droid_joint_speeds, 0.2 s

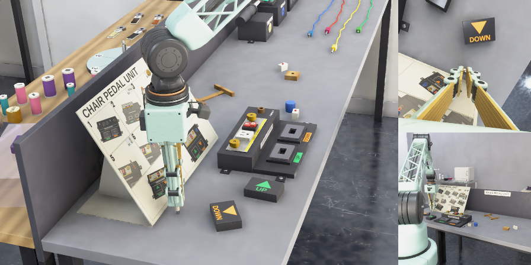R joints -36 55 74 0 52 21, 798 565 50, 0 0 -100, -26 97 0, 9. Torso joints 97. Camera 274 1689 864, 33 -82 -47, -94 -35 -6

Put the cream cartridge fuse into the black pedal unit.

[0.01, -0.08, 0.00, 0.00, 0.07, -0.03, 0.96, 0.000]
